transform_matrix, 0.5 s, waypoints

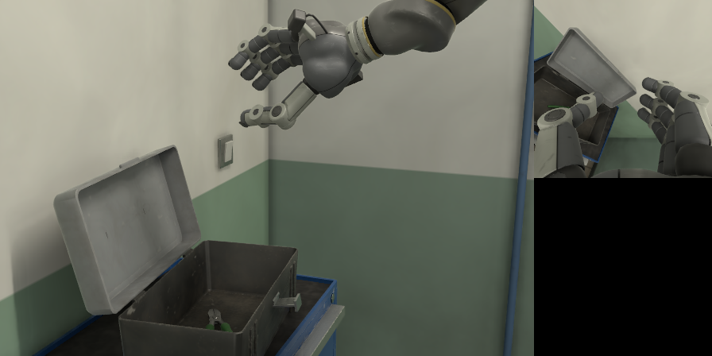R 165 -648 414, -10 -91 -41, -67 -25 70, 62, tips 0 -46 175, 30 40 178, 0 40 178, -30 40 178. Camera 1117 -270 526, -91 -34 -23, -35 94 0
matrix: 0.740 -0.666 -0.099 0.165 -0.342 -0.245 -0.907 -0.648 0.580 0.705 -0.409 0.414; gripper: 0.062; thumb: 0.000 -0.046 0.175; index: 0.030 0.040 0.178; middle: 0.000 0.040 0.178; ring: -0.030 0.040 0.178

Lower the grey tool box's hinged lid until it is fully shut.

matrix: 0.864 -0.503 -0.010 0.168 -0.276 -0.457 -0.845 -0.700 0.421 0.734 -0.534 0.407; gripper: 0.064; thumb: 0.000 -0.046 0.176; index: 0.030 0.042 0.178; middle: 0.000 0.042 0.178; ring: -0.030 0.042 0.178
